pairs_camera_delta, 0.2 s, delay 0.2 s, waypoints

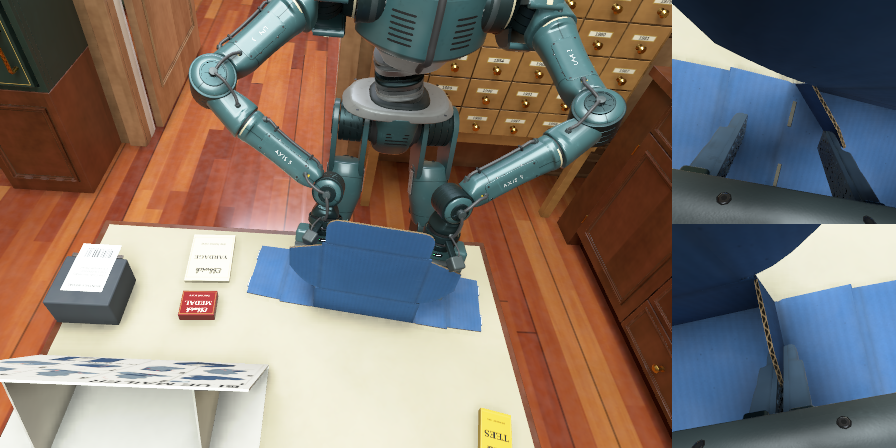R -39 122 957, -12 92 37, -99 -14 3, 2. L 179 137 918, -16 84 52, -98 -19 -1, 67. Base. Camera 809, 8 -67 -74

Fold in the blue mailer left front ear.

R: position x=-3 y=+7 z=+12 rotation rx=+0.3 ry=+0.2 rz=-0.1 grip=-2 | L: position x=+18 y=-45 z=-5 rotation rx=+1.8 ry=+0.9 rz=-0.6 grip=-17 | base forward=+0 left=+0 turn_left=+0.0
